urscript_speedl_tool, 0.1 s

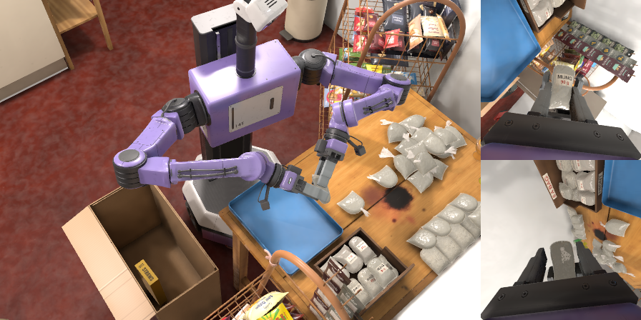R 233 1181 628, 91 32 -26, -16 85 51, 58. L 235 1164 661, -36 44 -83, 15 -85 -51, 37. Base. Camera 2178, 1 85 53, 100 -1 0

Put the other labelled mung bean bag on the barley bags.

speedl(in_tool([-0.003, -0.002, -0.134, -0.05, 0.00, -0.06]), a=5) # right
rq_move(97) # right
speedl(in_tool([0.010, 0.000, 0.012, 0.02, 0.04, 0.06]), a=5) # left
rq_move(160) # left
set_base([0.000, 0.000, 0.00])
